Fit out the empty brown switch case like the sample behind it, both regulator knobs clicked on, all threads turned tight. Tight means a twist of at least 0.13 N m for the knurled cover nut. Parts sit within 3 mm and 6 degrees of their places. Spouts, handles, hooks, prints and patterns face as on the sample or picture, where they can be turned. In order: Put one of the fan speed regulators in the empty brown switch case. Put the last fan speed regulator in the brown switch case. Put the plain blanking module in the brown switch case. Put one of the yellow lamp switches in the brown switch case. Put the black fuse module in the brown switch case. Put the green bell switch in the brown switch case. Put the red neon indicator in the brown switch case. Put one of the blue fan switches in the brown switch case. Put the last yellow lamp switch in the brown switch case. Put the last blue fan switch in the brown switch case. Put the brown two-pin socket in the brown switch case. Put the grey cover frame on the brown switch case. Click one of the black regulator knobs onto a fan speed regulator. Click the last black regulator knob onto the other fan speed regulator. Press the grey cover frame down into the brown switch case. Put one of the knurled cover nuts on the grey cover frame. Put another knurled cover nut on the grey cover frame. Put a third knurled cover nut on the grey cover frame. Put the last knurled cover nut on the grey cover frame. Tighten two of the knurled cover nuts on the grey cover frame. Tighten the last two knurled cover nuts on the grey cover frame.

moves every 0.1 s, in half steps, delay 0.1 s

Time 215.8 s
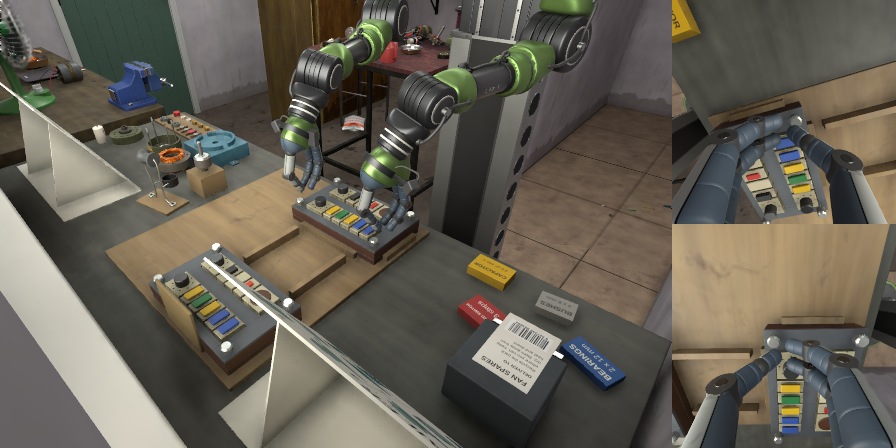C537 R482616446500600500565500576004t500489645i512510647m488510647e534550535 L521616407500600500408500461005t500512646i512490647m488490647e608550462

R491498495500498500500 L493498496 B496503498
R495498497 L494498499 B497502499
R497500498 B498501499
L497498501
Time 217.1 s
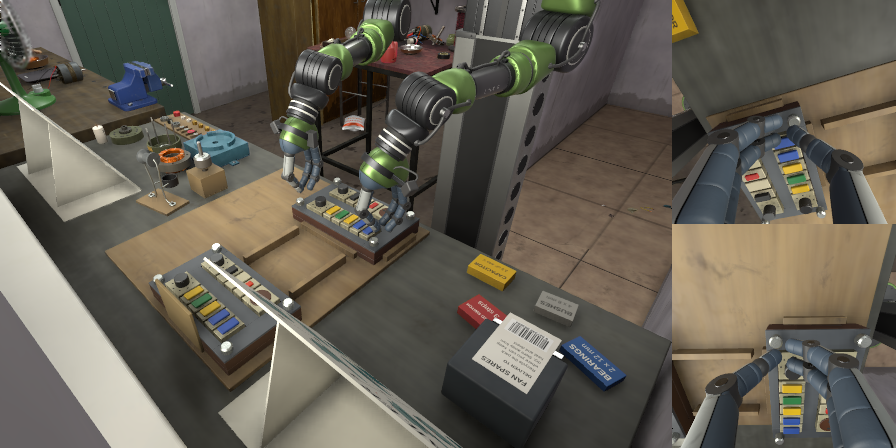C537 R481617445500600500565500576004t500489645i512510647m488510647e535550533 L520616406500600500408500462005t500512646i512490647m488490647e608550461

R485530489500502500500 L481530494
R490528494 L488530498
R497522498500506500500 L496522500500506500500
R501514503500536500500 L501514503500536500500
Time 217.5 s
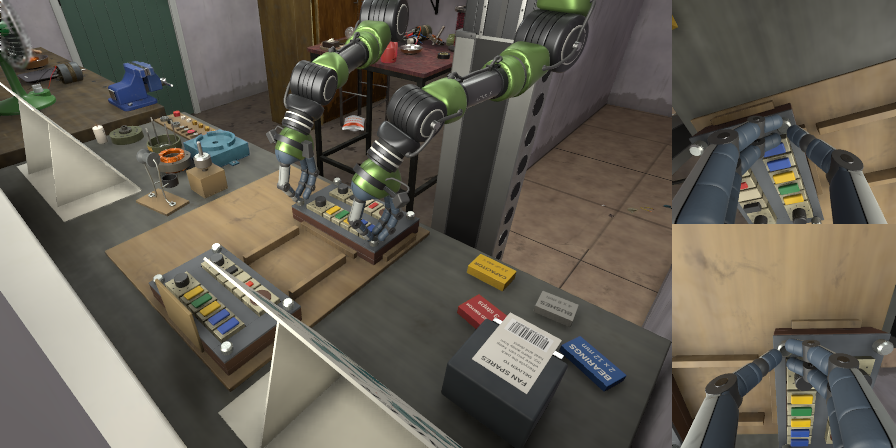C537 R478621443500600500565500576004t500489645i512510647m488510647e533549530 L517621405500600500408500462005t500512646i512490647m488490647e604549459

R503508504500572500500 L503506504500572500500
R500504504500604500500 L503504504500604500500
R500504504501624503500 L501502503499624502500
R500504504501636503500 L503502504499634502500t500498499m500499499
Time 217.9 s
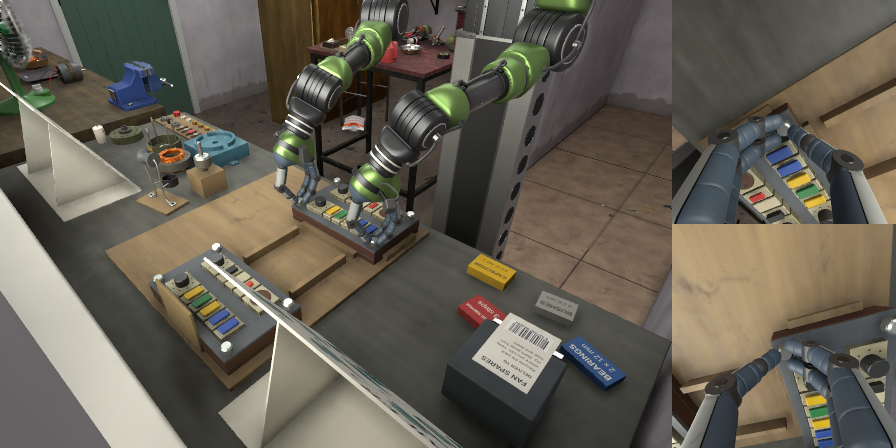C537 R479623443501600500586499550005t500488646i512509646m488510647e532548527 L517623406501600500400501494005t500513646i512490647m488490647e602548456

R500502504501640503500 L503502504501640503500
R500502504501642503500 L503502504502642501500
R503502504502642501500i500502501 L503502504503642499500m500499500
R503502504502642501500 L505500503503642499500i500501500
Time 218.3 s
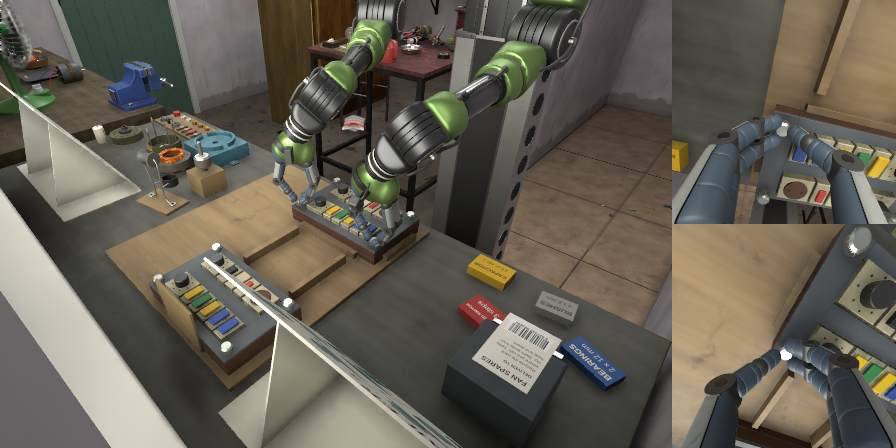C537 R478623444501600499596499472005t500488646i512510646m488510647e529545516 L517623406500600499427501568005t500512645i512489647m488490646e594544447

R503502504503642499500 L505500503503642499500t500495498i500504498m500503499
R503502504503642499500 L506500501501642498500
R503502504503640499500t500502500 L506500501501640498500
R505502503503640499500 L506500501501640498500
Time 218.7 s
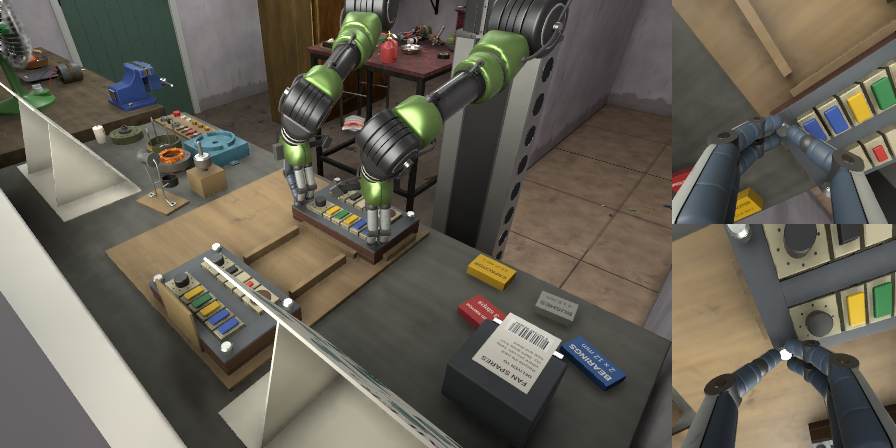C537 R479623444500600499544499410005t500488646i512510646m488510647e521536502 L517623406499600499501501600004t500511645i512491646m488490646e581536438

R505502503503642499500 L506500501501640498500
R505502503501642498500t500502499i500502501m500500499 L507500499499642497500
R503502502501642498500 L505500498499642497500
R504502500501642498500i500503501 L505500498499642497500
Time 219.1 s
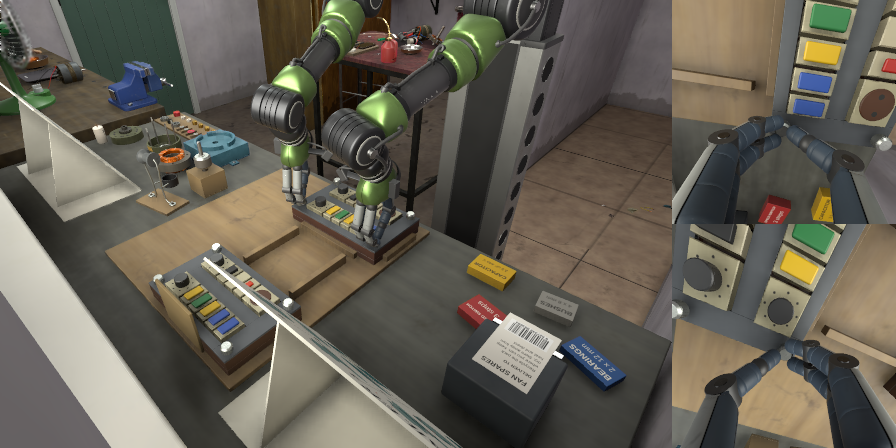C537 R479623444499600499463499407005t500488646i512510646m488510647e512529495 L517623406498600500575501567003t500511645i512491645m488490646e570528436

R504502500501642498500t500503499 L505500498499642497500
R504502500499642497500 L504500497497642498500
R503502499498642499500 L504502497497642498500
R503500499498642499500t500504499i500497499m500499500 L504502497497642498500
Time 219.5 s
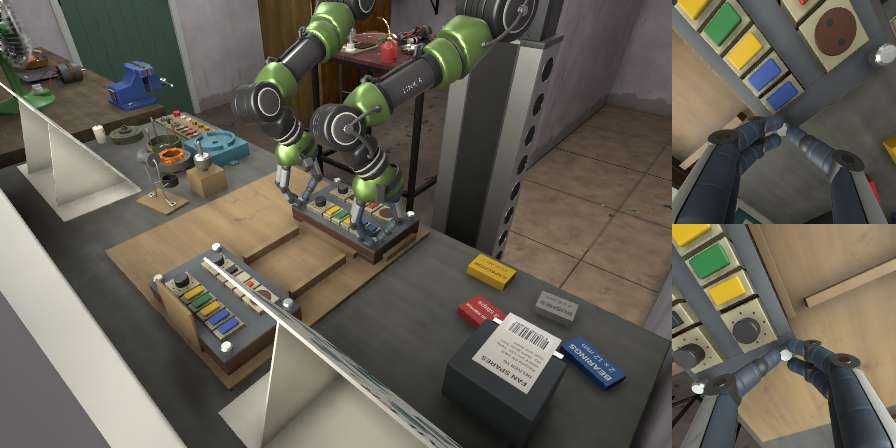C537 R479623444499600500406499465006t500488645i512512647m488510646e510532502 L517623406499600501599501489003t500511645i512491645m488490646e571532444

R501500498498640499500t500505498i500494498m500497499 L502502497498642499500
R501502498498640499500 L501502498498642499500
R501502498498642499500 L501502498497640501500
R501502498498642499500 L500502500497640501500
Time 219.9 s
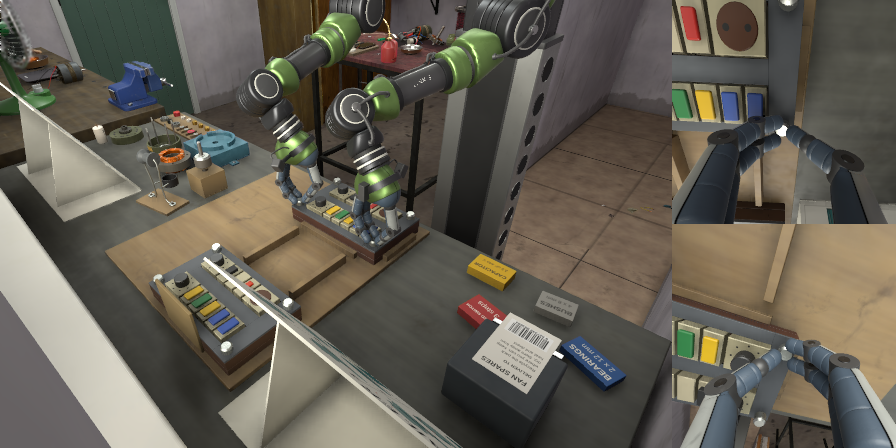C537 R479623443499600501411499545005t500489645i512510647m488510646e516541515 L517623405500600501559501419003t500511645i512491646m488490646e582541452

R500502500497642501500 L500502500497642501500
R500502500497638501500 L500502500497638501500
R500502500497630501500 L502500501496630503500
R500500500497614501500 L502500501496614503500
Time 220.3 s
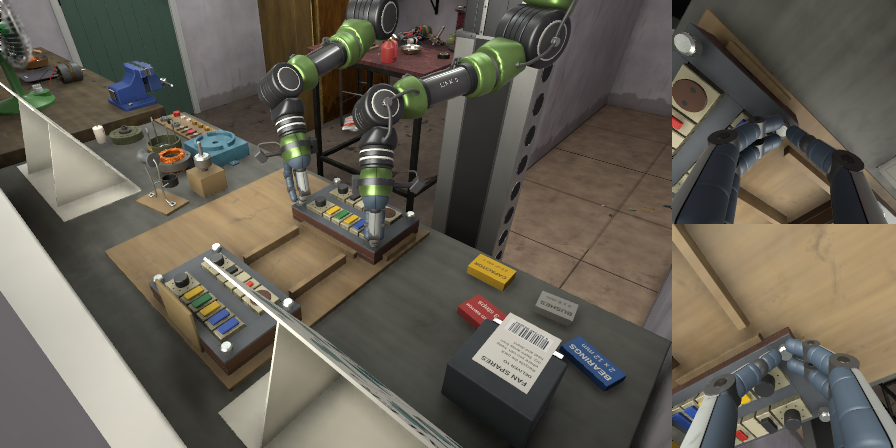C537 R479623443500600501474499597004t500489645i512510646m488510646e526547526 L517623405501600501480502402003t500511645i512491645m488490646e596547458

R500500500497576501500 L502500501496576503500
hold
R502502501499514502500 L502502501499514502500
R502502501
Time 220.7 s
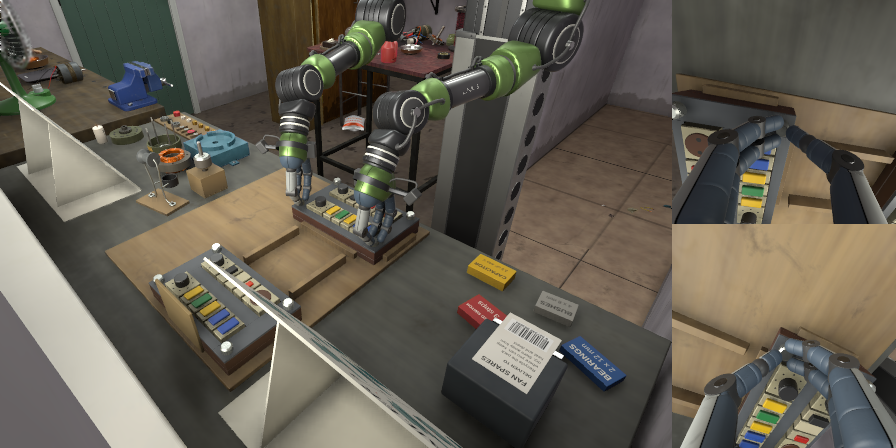C537 R479623443501600500525500597004t500489645i512510646m488510646e531549530 L517623405500600500434500424003t500511645i512491645m488490646e602549459

hold
hold
R502500501 L503500499
R502492501 L502492501
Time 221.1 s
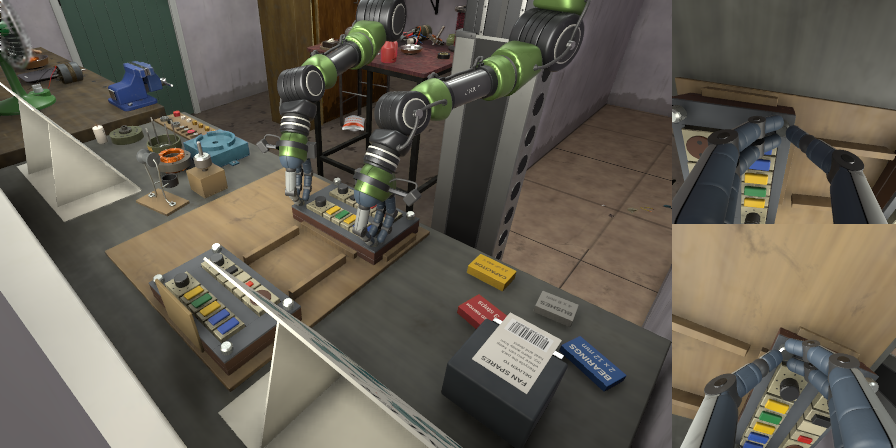C537 R479623443500600500527500596004t500489645i512510646m488510646e531549530 L517623405500600500433500426003t500511645i512491645m488490646e602549459

R502486501500492500500 L502486501500492500500
R503486502500458500500 L503486499500460500500
R504490500500420500500 L504490500500420500500
R504492500497390501500t500496502i500502500m500501501 L504492500500388500500t500498499i500503499m500503499
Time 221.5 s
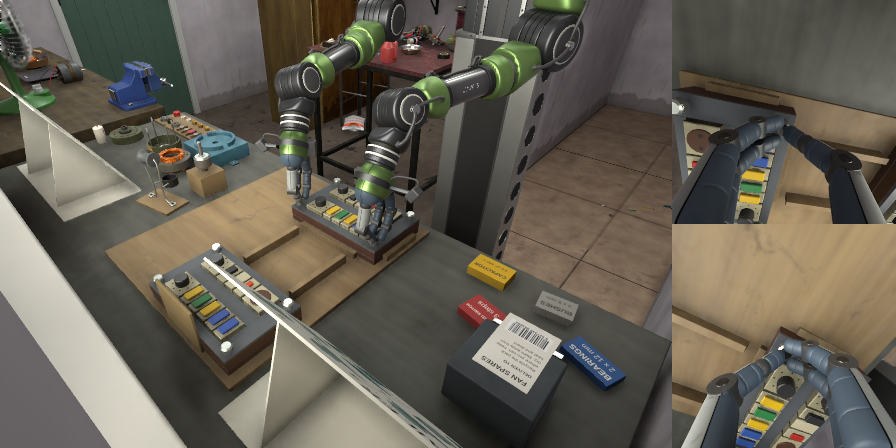C537 R479622443500600501514499599000t500493643i512508646m488509645e531549530 L517622405500600500443500418000t500508643i512492645m488491645e602549460

R504496500498372499500t500496502i500503501 L503496499500372500500t500504502i500497501m500498501
R502498501498364499500 L501498498498364499500i500497502
R501498498498360499500 L501498498498360499500
R502498501498360499500 L503498499498360499500m500499501
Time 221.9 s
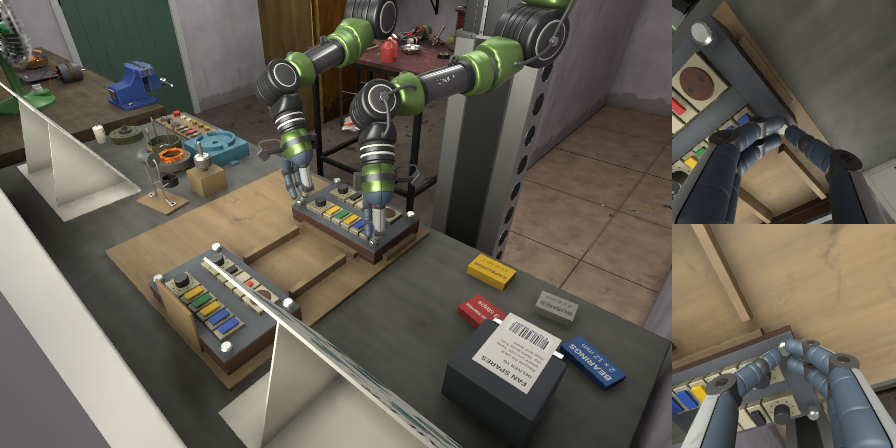C537 R479621443499600501443499582004t500489645i512510646m488510646e524546524 L517621405500600501514501401002t500510645i512491646m488491646e594546457

R503498502499360497500 L503498502498360499500
R504496505501360498500 L505496503501360498500
R504496505501360498500 L505496503501360498500
R504496505500360500500 L504496505501360498500
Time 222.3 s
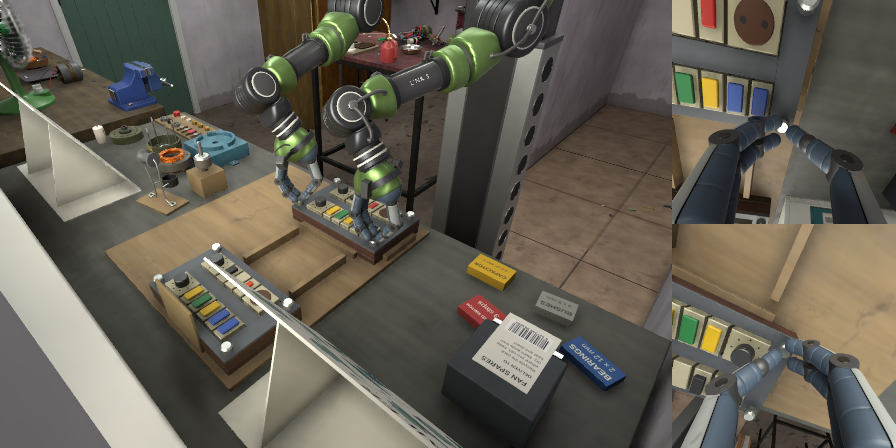C537 R479622444499600500401499513004t500489645i512510646m488510646e515539512 L517621405499600500583501444004t500511645i512490647m488490647e580539451

R503496504500360500500 L504498505501360498500
R503496504502360501500 L504496505501360498500
R503496504503360499500 L505496503503360499500
R503496504503360499500 L503496504502360501500
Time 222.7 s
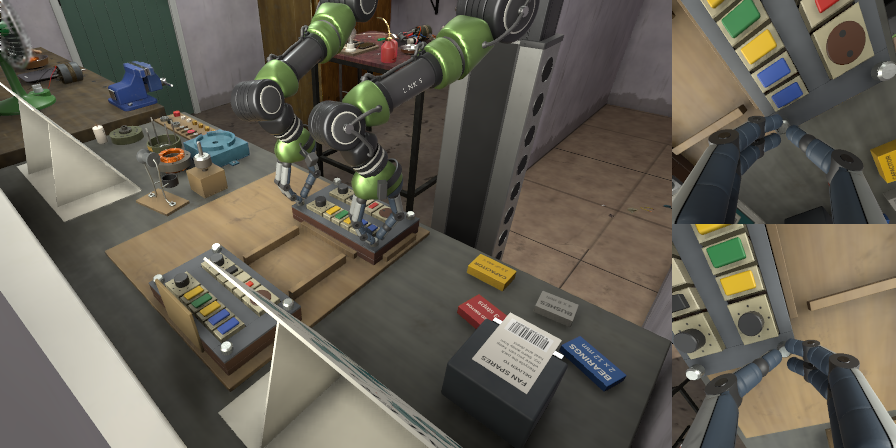C537 R479621444499600499424499435004t500489645i512510646m488510646e511532500 L517622406500600499597501524004t500511645i512490647m488490647e570531442

R503496504502360501500 L503496504502360501500
R501498503500360500500 L503498504500360500500
R500498504502360501500 L503496504502360501500
R500498504502360501500 L500496504502360501500
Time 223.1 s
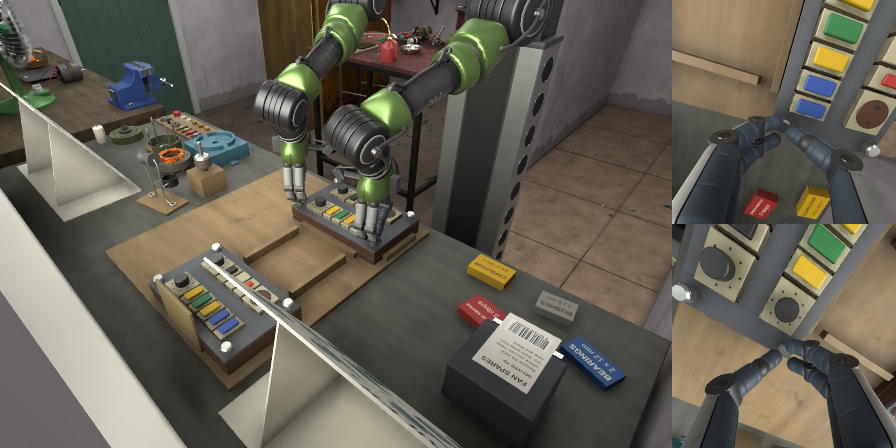C537 R479621444500600499497499400004t500489645i512510646m488510646e516532497 L517621406500600499547501588004t500511645i512490647m488490647e574531437

R498498503501360503500 L500498504502360501500
R499498502499360502500 L498498503502360501500
R499498502499360502500 L499498502502360501500
R499498502501360503500 L499498502502360501500
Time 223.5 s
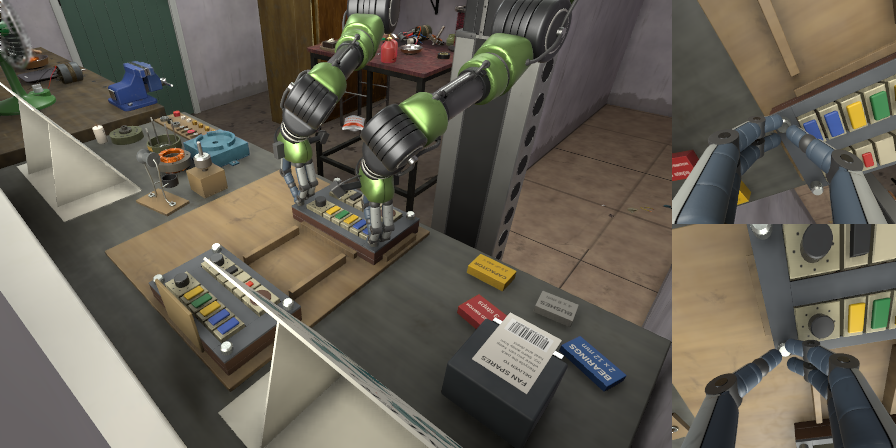C537 R478621444501600499572499431004t500489645i512510646m488510646e524539506 L517621406500600499466501594004t500511645i512490647m488490647e586539441

R501498503501360503500 L499498502502360501500
R502498501499360502500 L500498500499360502500
R503498499498362499500 L500498500499362502500
R501498498497368501500 L500498500499368502500
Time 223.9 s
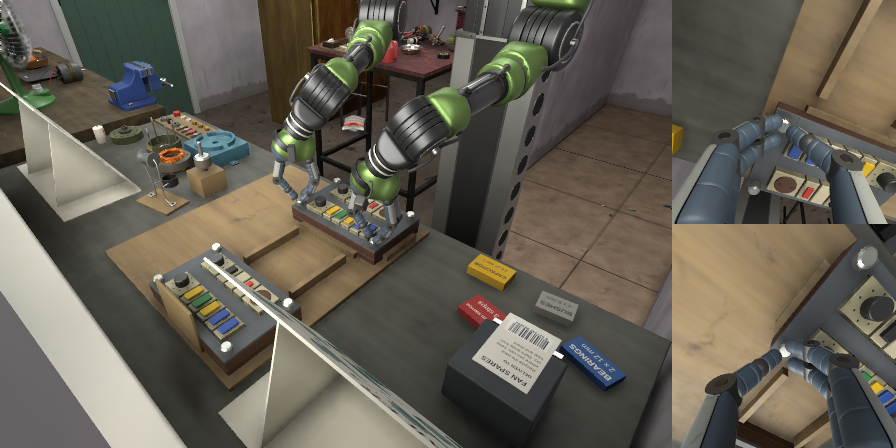C537 R479621444501600501600499508004t500489645i512510646m488510646e531546520 L517621406501600500408501538004t500511645i512490647m488490647e597546450

R501498498497376501500 L500500500499376502500
R498502499497394501500 L500502500497394501500
R498510499497432501500 L499508502497432501500
R497514501497478501500 L499514502499478502500
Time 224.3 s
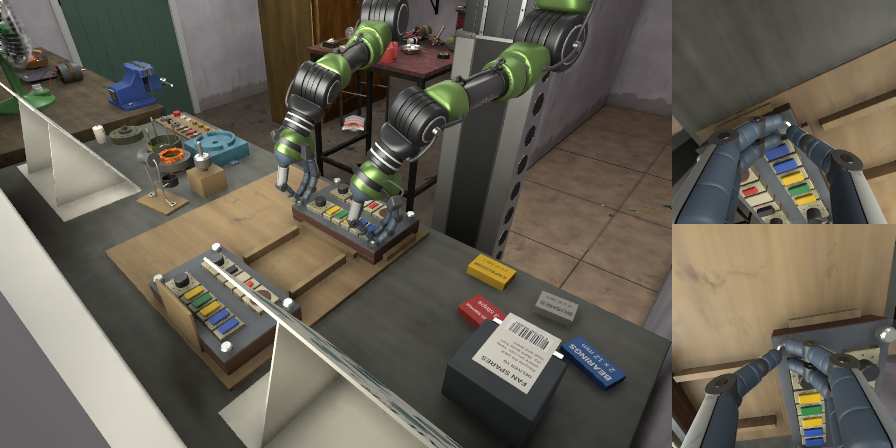C537 R479621443501600501571499570004t500489645i512510646m488510646e533549529 L517622405501600501405501469004t500511645i512490647m488490647e604549457

R501512503500534500500 L501512503500534500500
R502512505500576500500 L501508503500576500500
R501504503500608500500 L503504504500608500500
R500502504501628503500 L503502504499628502500
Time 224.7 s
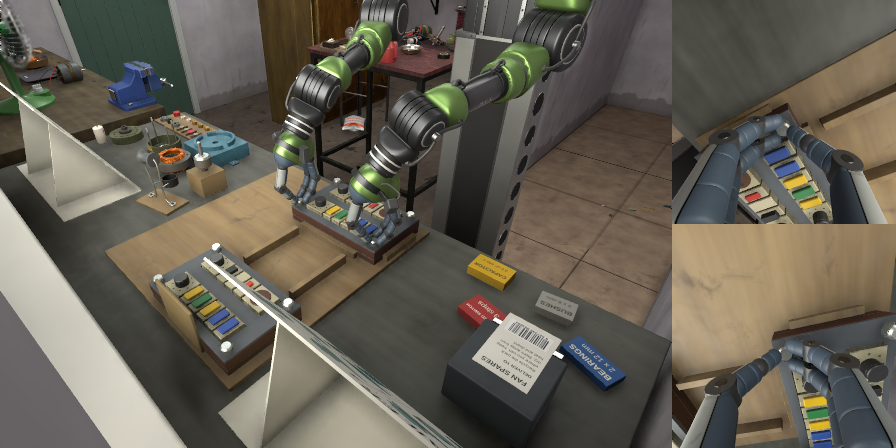C537 R478623443501600500584499555005t500488645i512510646m488510647e533549528 L517623405501600500401501488004t500512645i512490647m488490647e603548457

R500502504501638503500 L503502504501638503500
R500502504501642503500 L502502505502642501500
R500502504502642501500 L503502504502642501500
R502502505502642501500 L504502505503642499500
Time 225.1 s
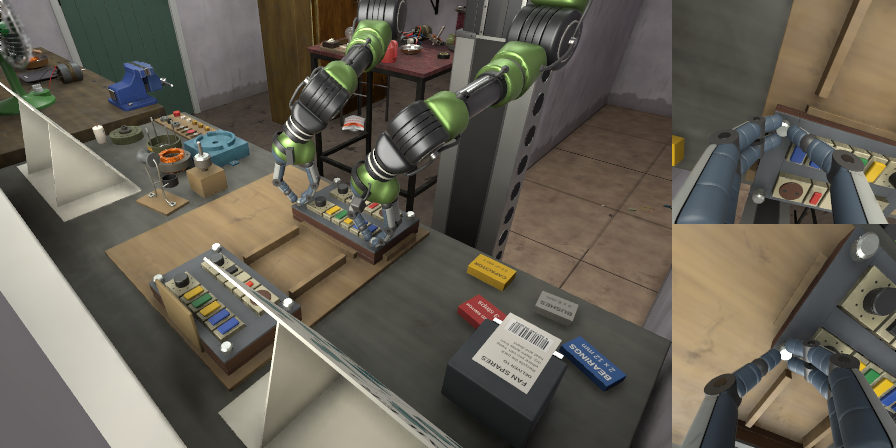C537 R478623444501600499598499479005t500488645i512510646m488511647e530546519 L517623406500600498422501563005t500512645i512490647m488490647e596545449

R503502504502642501500t500501500 L504502505503642499500
R503502504504644500500m500499500 L505502503503642499500m500499500
R503502504503644499500 L505502503503642499500t500499501
R504502505503642499500t500502500 L506502501504642497500
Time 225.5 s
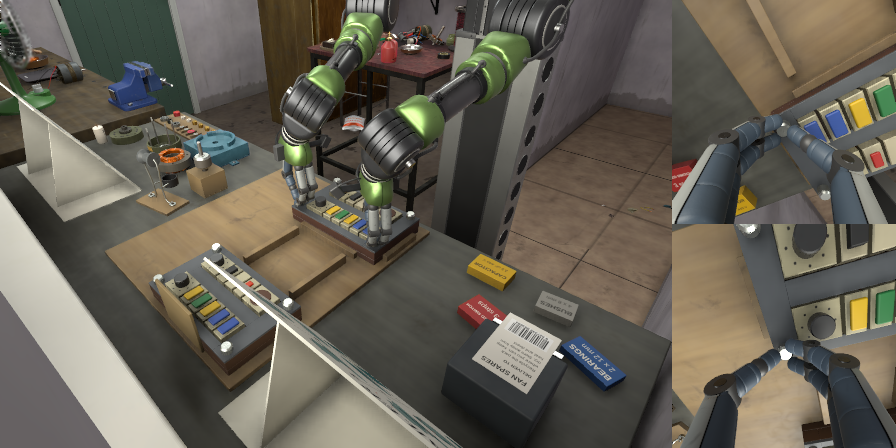C537 R479623444500600498550499413006t500488646i512510646m488510647e523538504 L517623406499600498494502600005t500512645i512490647m488490646e584538440

R504502505503642499500 L508502502502642497500t500498500
R505502503504642497500 L506500501501642498500
R505500503504642497500 L507500499501642498500t500497499
R505500503501642498500t500504499 L505500498501642498500t500496499
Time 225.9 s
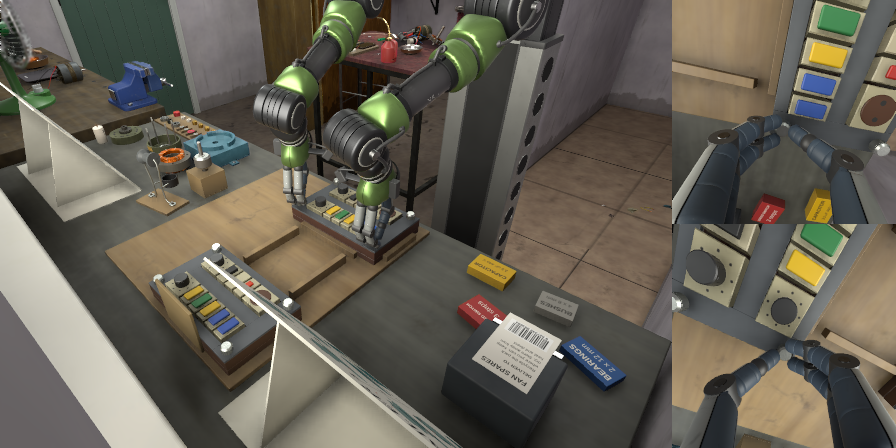C537 R479623444500600499469499405007t500487646i512510646m488511647e514529495 L517623406499600499570502571007t500513646i512489647m488489647e571529436

R504500500501642498500i500501501 L504500500499642497500
R504500500501642498500 L504500500499642497500m500501500
R504500500501642498500t500505499 L504500500498642499500t500495498i500502499
R504500500501642498500t500506498 L504500497498642499500
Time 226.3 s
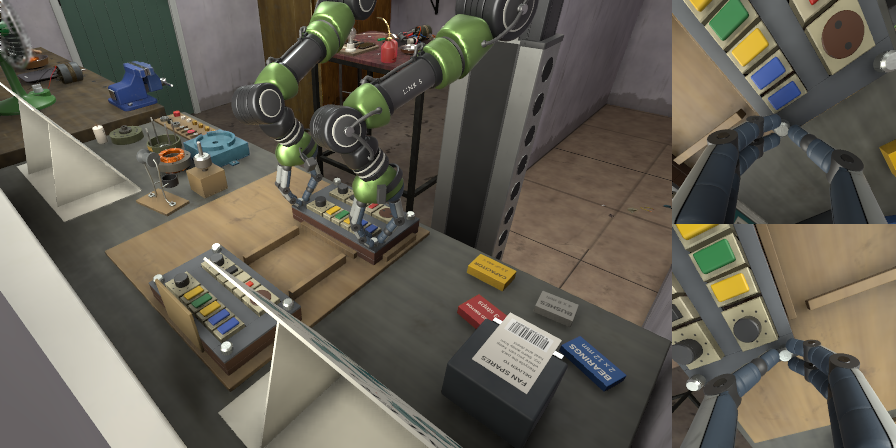C537 R479623444499600500409499459008t500487646i512511647m488511647e510531499 L518623406499600500600501496007t500513646i512488647m488489647e570530442

R503500499499642497500m500498499 L503500499498642499500t500495498i500503499
R503500499499642497500t500506498i500499500m500497499 L501500498497642498500
R501500498498642499500 L500500500497642498500i500504499
R500500500498642499500 L500500500498642499500
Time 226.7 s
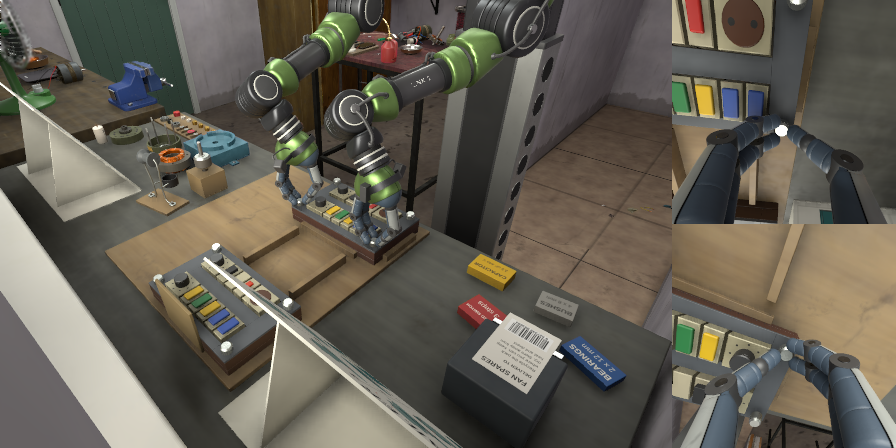C537 R479623443499600501408499540007t500488646i512511647m488512647e515539512 L517623405499600501564501423006t500512646i512488647m488489647e580539451

R500502500498642499500t500505498i500498499m500496499 L502500501498642499500i500505499
R500502500498640499500 L502500501497642501500t500495498
R499502502498636499500 L501502503497636501500i500505498
R499500502499628502500t500505498i500498499m500495498 L501502503497628501500
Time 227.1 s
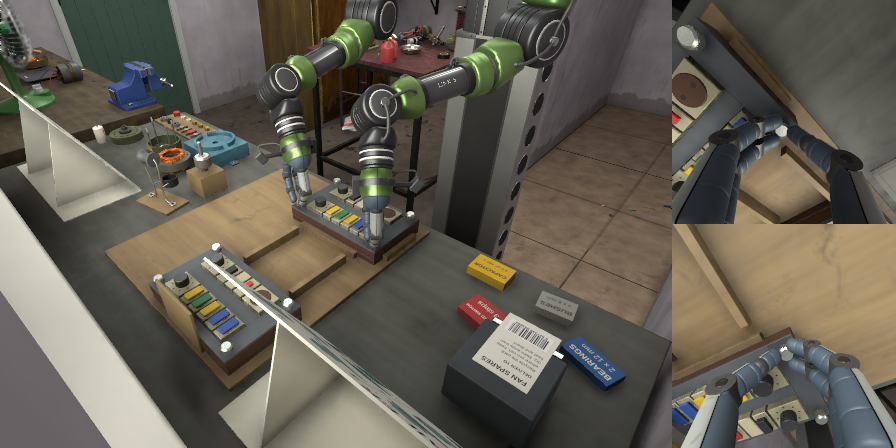C537 R479623443500600501468499595006t500489646i512511647m488512647e524546524 L517623405500600501486501401005t500512646i512490647m488489647e594546457

R501500503499608502500 L501500503499606502500m500502499
R502502501497568501500i500498499 L502500501499568502500i500503499
R502502501497532501500
Rm500496499 L502502501499512502500
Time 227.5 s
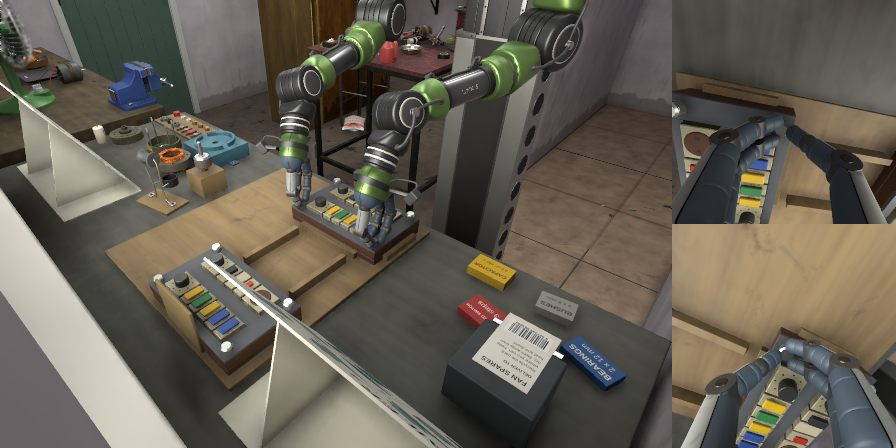C537 R479623443500600500524500597004t500489645i512511647m488510646e531549529 L517623405500600500435500424003t500511645i512491646m488490646e602549459

Li500502500
Lm500501500
Ri500497499 Lt500497499
R503496504t500503499 L503496502i500501499
R503488504502498501500 L503488502500496500500m500502500
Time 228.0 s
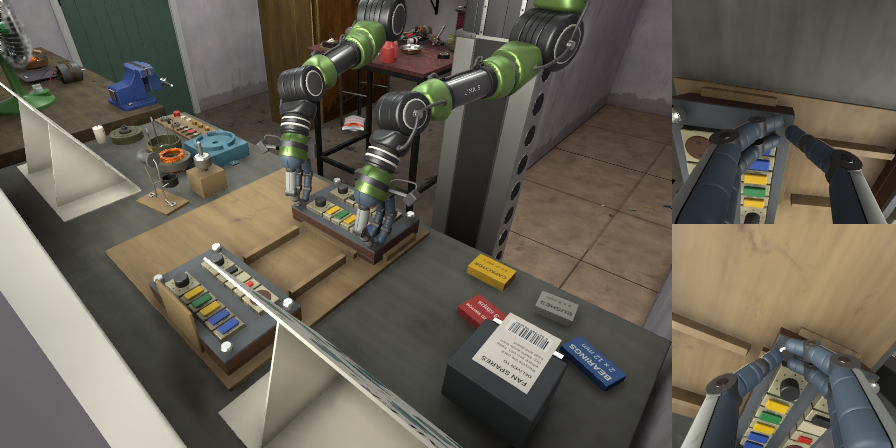C537 R479623443500600499526501597004t500490645i512511647m488510647e531549530 L517623405500600500433499426003t500510645i512491647m488489647e602549459

R503486502502468501500t500502499m500496499 L503486502501468498500t500498500
R503490502502428501500 L503490502501428498500i500499500
R503492502500394500500 L503494502500394500500t500502501i500499501m500501500
R503494502498374499500t500498501i500499500m500499500 L503496499500374500500t500503501m500499500
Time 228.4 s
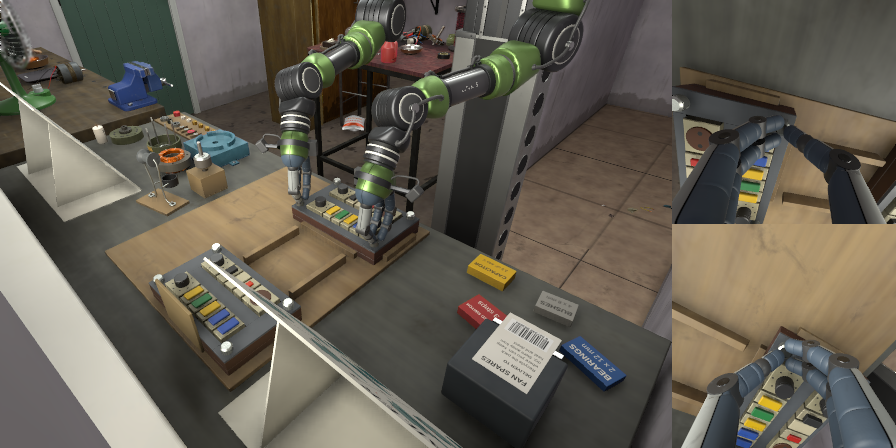C537 R479622443500600501510499600000t500492644i512509646m488508646e530549530 L517622405500600501446501416000t500508645i512491646m488491647e601549459

R503498499498372499500t500497501i500501500m500503500 L503498499497370501500i500499501
R501496498498408499500i500502501m500503501 L501496498498408499500
Rm500503501 L501498498498452499500
hold
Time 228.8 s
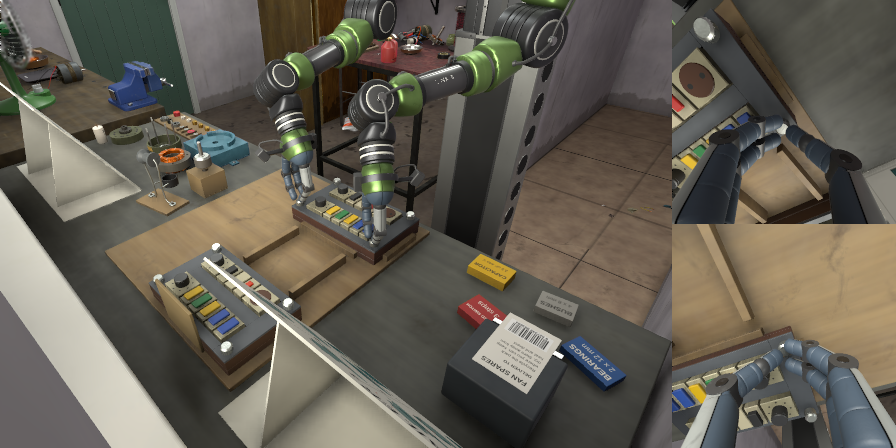C537 R479622443499600500444500583002t500490645i512509646m488509646e523546523 L517622405500600500513500401004t500511646i512490647m488490647e592546457

hold
hold
hold
hold
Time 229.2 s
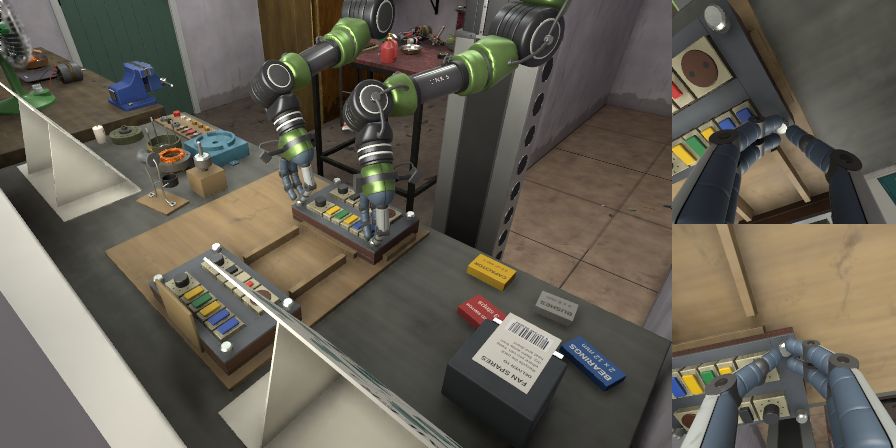C537 R479621443500600500438500579004t500489645i512510647m488510647e523545522 L517621405500600500520500402004t500511646i512490647m488490647e591545456

R500500500500494500500 L500500500500494500500
R502500501500488500500 L502498501500488500500
R502498501500478500500 L502498501500478500500
R502498501500468500500 L502498501500470500500
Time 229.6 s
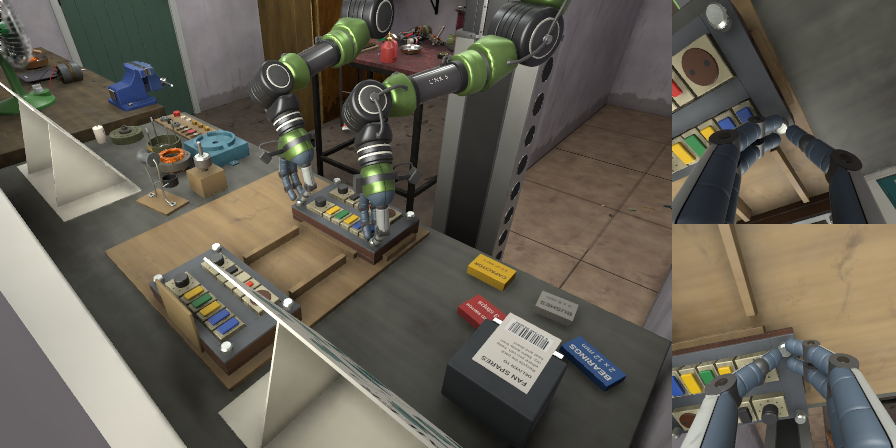C537 R479621443500600500436500577004t500489645i512510647m488510647e522545522 L517622405500600500523500403004t500511646i512490647m488490647e590545456

R502498501500464500500 L502500501500464500500
R502500501500464500500 L503500502500464500500
R502500501500470500500 L502498501500470500500
R502500501500472500500 L502498501500470500500
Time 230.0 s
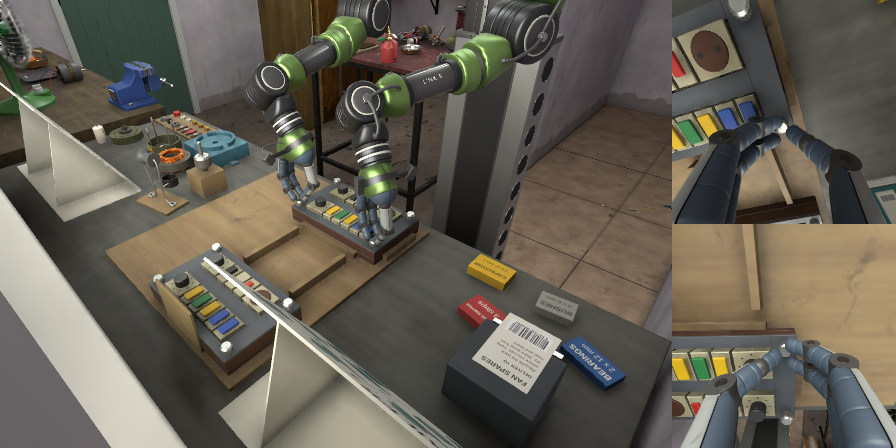C537 R479621443500600500423500563004t500489645i512510647m488510647e520544519 L517622405500600500541500409004t500511646i512490647m488490647e587543455

R503498502500442500500 L503498502500442500500
R503498504500404500500 L503498502500404500500
R503498504500376500500 L503500502500376500500
R503498504501364498500 L503498502501364498500
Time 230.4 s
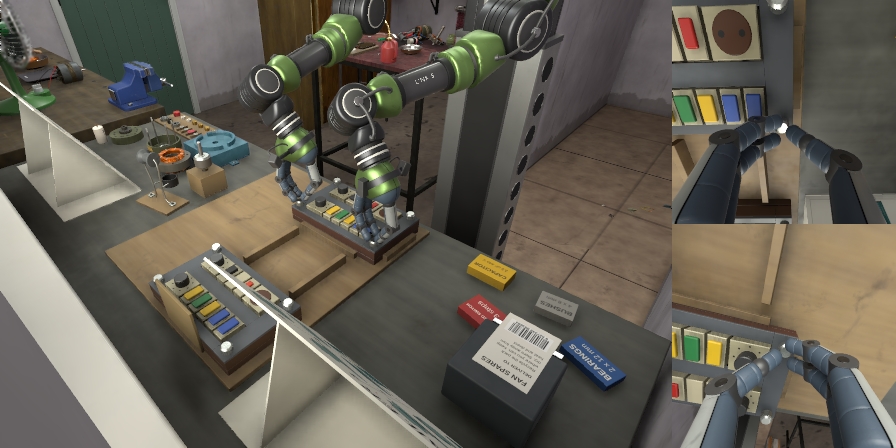C537 R479622443499600500406499535004t500489645i512510647m488510647e516541514 L518622405499600500568500427004t500511646i512490647m488490647e581540452

R501498503501362498500 L503498502501362498500
R503496504503360499500 L505496503501360498500
R504496505503360499500 L504496505501360498500
R504494505502360501500 L504494505501360498500
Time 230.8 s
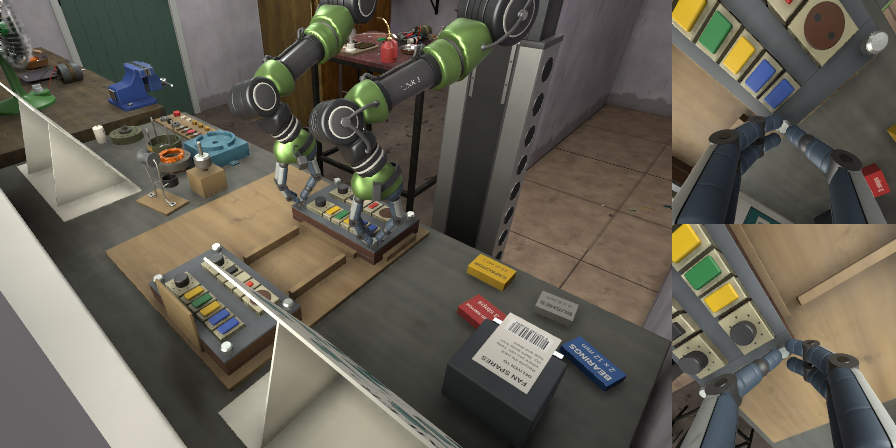C537 R479622444500600499410499456004t500489645i512510647m488510647e510532502 L517622405499600500600501499004t500511646i512490647m488490647e571532443

R503494504500360500500 L504496505500360500500
R500496504500360500500 L504496505500360500500
R500498504502360501500 L503496504502360501500
R501498503502360501500 L501496503502362501500
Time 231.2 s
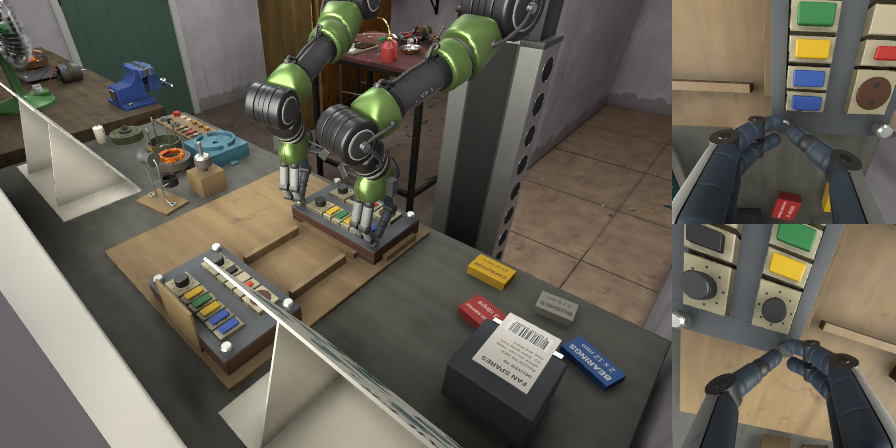C537 R479622444500600499473499404004t500489645i512510647m488510647e514530497 L517622406500600499567501574004t500511646i512490647m488490647e572530437

R501498503502360501500 L501498503502362501500
R501498503502360501500 L500498504502360501500
R499498502501360503500 L500498504502360501500
R499498502501360503500 L498498503502360501500
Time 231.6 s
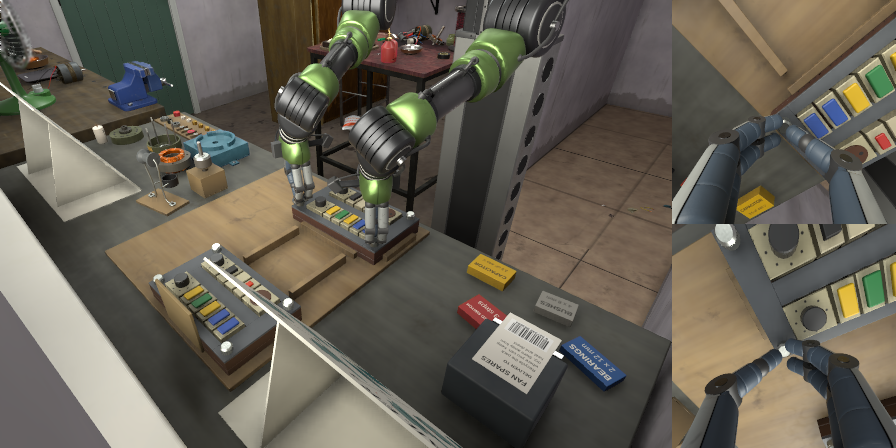C537 R478622444501600499553499415004t500489645i512510647m488510647e523538504 L517622406500600499491501600004t500511646i512490647m488490647e583537439

R499498502499362502500 L499498502501360503500
R499498502499362502500 L500498500499360502500
R502498501499360502500 L500498500499360502500
R502498501499362502500 L500498500499362502500
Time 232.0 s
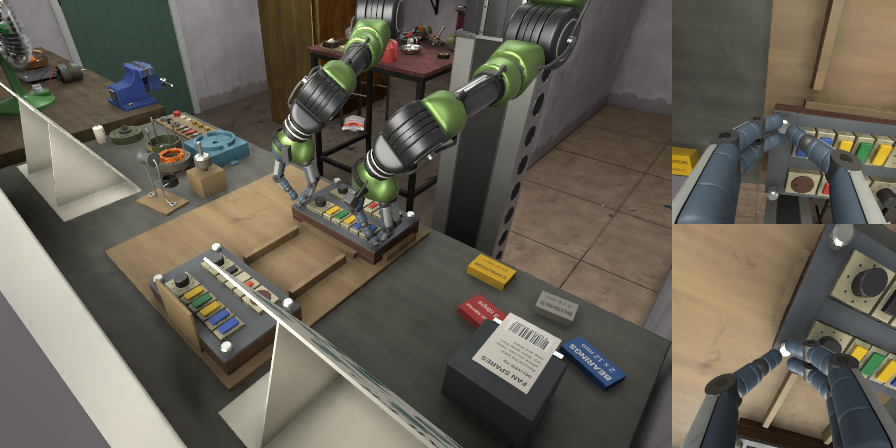C537 R478622443501600500598499482004t500489645i512510647m488510647e530545517 L517622406501600500420501560004t500511646i512490647m488490647e596545448

R500498500497370501500 L500498500499370502500
R501498498498378499500 L500498500499378502500
R498502499497406501500 L498504499499406502500
R498512499497444501500 L497512501499444502500
